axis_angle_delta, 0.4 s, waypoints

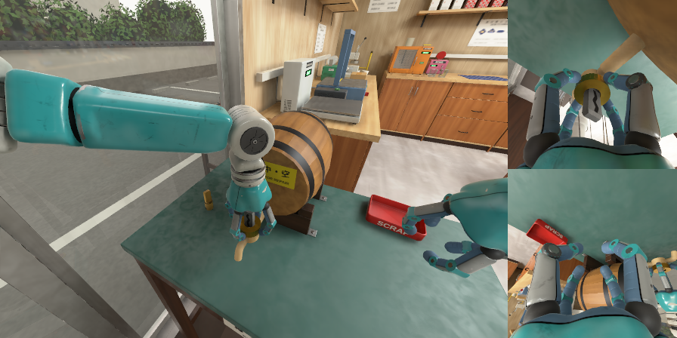R 345 -254 213, 39 3 -92, 39 90 20, 40, tips 0 -26 123, 27 0 123, 0 27 123, -27 0 123. L 434 20 124, 0 -1 -100, 87 -49 0, 46, tips 0 30 123, 30 0 123, 0 -30 123, -29 0 123. Base. Head 2 34. Camera 162 2 451, 83 3 -56, 3 -100 0

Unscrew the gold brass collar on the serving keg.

right position: 0.0 0.0 0.0; thumb: 0.0 -0.1 0.1; index: 0.0 0.0 0.0; middle: 0.0 0.0 0.0; ring: 0.0 0.0 0.0
left position: -0.1 0.0 0.0; rotation: 0.01 0.02 1.00 9.5; gripper: 2.7; thumb: 0.0 -2.4 -1.1; index: -3.5 0.0 -1.8; middle: 0.0 3.3 -1.7; ring: 3.3 0.0 -1.7
base: 0.0 0.0 0.0
head: 0.1 -0.1
